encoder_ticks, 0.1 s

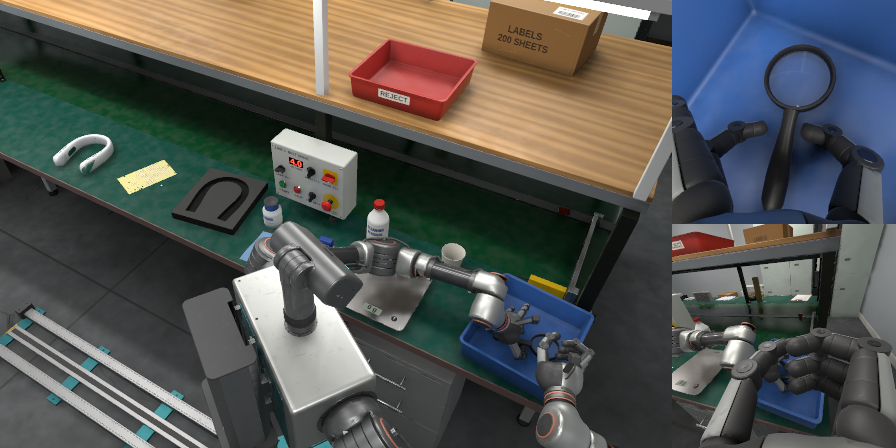R joints 26 51 -7 116 -86 43 -114, 571 -218 319, 65 75 -7, 75 -66 -1, 0, tips 0 0 145, 23 11 108, 0 11 108, -23 11 108. L joints 63 7 -66 75 -149 71 -66, 699 -63 14, 62 -17 -77, -51 -83 -23, 34, tips 0 27 128, 23 -102 130, 0 -25 131, -23 -101 130. Torso joints 567. Base. Camera -161 -621 1339, 31 65 -70, 90 -43 -1
2345,2624,1969,3363,1067,2533,756,0,0,0,145,23,11,108,0,11,108,-23,11,108,2767,2128,1297,2899,348,2861,1302,34,0,27,128,23,-102,130,0,-25,131,-23,-101,130,567,0,0,2048

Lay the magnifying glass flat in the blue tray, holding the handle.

2344,2624,1969,3364,1067,2533,756,0,0,0,145,23,11,108,0,11,108,-23,11,108,2778,2129,1300,2907,356,2874,1302,40,0,29,129,23,-102,129,0,-28,131,-23,-102,129,567,0,0,2048
